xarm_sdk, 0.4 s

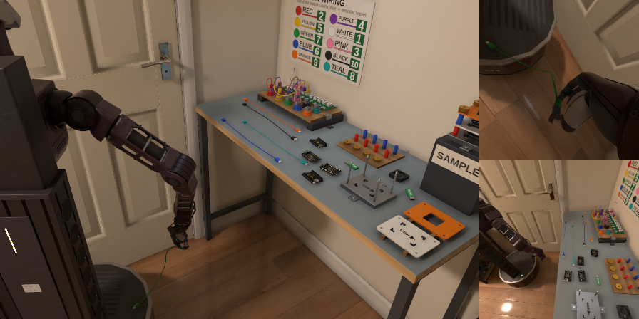R 167 -376 399, -33 -33 -88, 60 65 -47, 3, tips 15 28 91, 15 49 91, 6 38 53, -9 36 47, -18 35 43. Base. Camera -856 -541 1446, 85 -4 -53, -4 -100 1
arm.set_servo_cartesian([167.0, -376.3, 398.8, -152.0, -0.7, 136.7])
arm.set_gripper_position(32)
arm.move_thumb(15.3, 27.6, 91.0)
arm.move_index(15.2, 48.9, 91.4)
arm.move_middle(5.6, 37.6, 53.0)
arm.move_ring(-8.9, 35.9, 47.0)
arm.move_little(-18.3, 35.2, 43.0)
base.move(0.0, 0.0, 0.0)

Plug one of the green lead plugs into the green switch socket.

arm.set_servo_cartesian([166.8, -376.7, 399.8, -152.0, -0.7, 136.7])
arm.set_gripper_position(0)
arm.move_thumb(17.2, 46.4, 79.7)
arm.move_index(18.7, 33.1, 81.7)
arm.move_middle(5.7, 37.6, 52.9)
arm.move_ring(-9.0, 36.1, 46.7)
arm.move_little(-17.7, 34.4, 43.6)
base.move(0.0, 0.1, 0.0)
